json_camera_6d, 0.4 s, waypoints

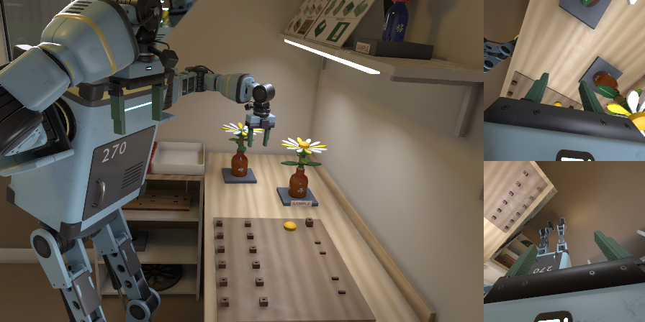R -206 -81 753, -7 93 36, -38 31 -87, 110. L 64 -71 1527, -10 92 37, 91 -7 41, 59. Base. Camera 733, 7 -93 -36
{"right": {"position": [-0.206, -0.081, 0.753], "rotation": [0.921, 0.203, -0.334, -0.384, 0.311, -0.869], "gripper": 0.110}, "left": {"position": [0.064, -0.071, 1.527], "rotation": [-0.403, -0.380, 0.832, 0.910, -0.067, 0.410], "gripper": 0.059}, "base": [0.000, 0.000, 0.000]}

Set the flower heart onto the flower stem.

{"right": {"position": [-0.206, -0.082, 0.753], "rotation": [0.921, 0.202, -0.334, -0.384, 0.311, -0.869], "gripper": 0.110}, "left": {"position": [0.124, 0.034, 1.439], "rotation": [0.010, -0.378, 0.926, 0.996, 0.088, 0.026], "gripper": 0.059}, "base": [0.000, 0.000, 0.000]}
